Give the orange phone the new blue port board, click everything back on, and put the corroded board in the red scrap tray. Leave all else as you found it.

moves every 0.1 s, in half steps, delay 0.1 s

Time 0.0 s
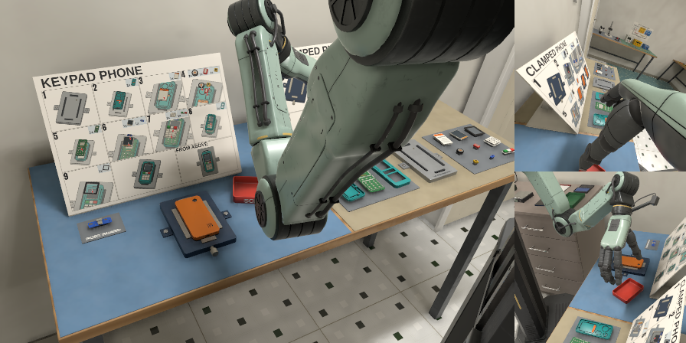C537 R526617472495596526598500520115t519487648i527625649m505626650r484626645e518612379

hold
R500496500
R500484500e500484500
R500470500e500468498
R500458500e500458500
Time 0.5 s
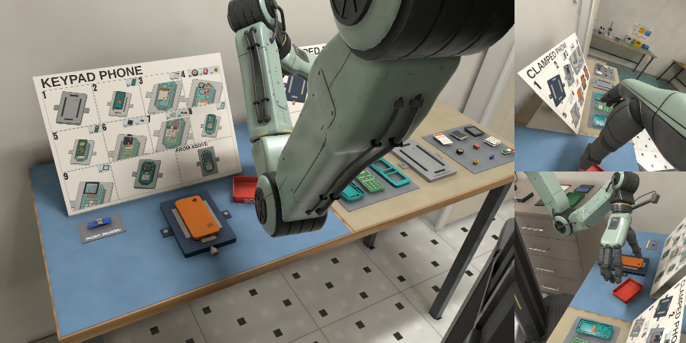C537 R526613472495596526598500520115t519487648i527625649m505626650r484626645e518609379

R500450498e499456504
R500450500e499456504
R500456500e500458502
R500458500e500460500
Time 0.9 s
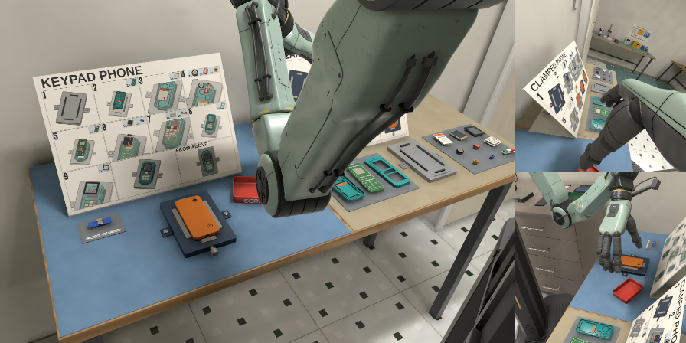C537 R526602472495596526598500520115t519487648i527625649m505626650r484626645e518599380

R500460500e500460500
R500460500e500460500
R500462500e500460498
R500460500e500460500
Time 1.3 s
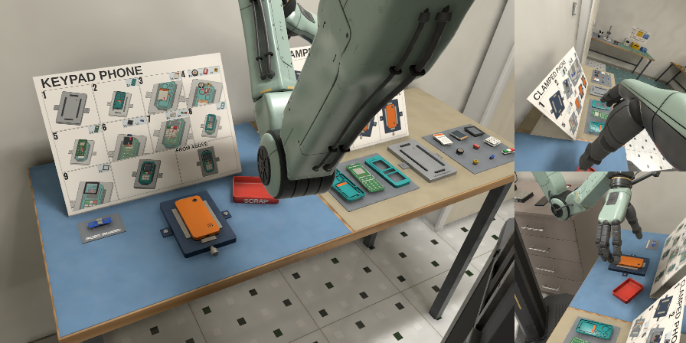C537 R526592472495596526598500520115t519487648i527625649m505626650r484626645e518590380

R500460500e500460500
R500468500e501462496
R500482500e503472491
hold
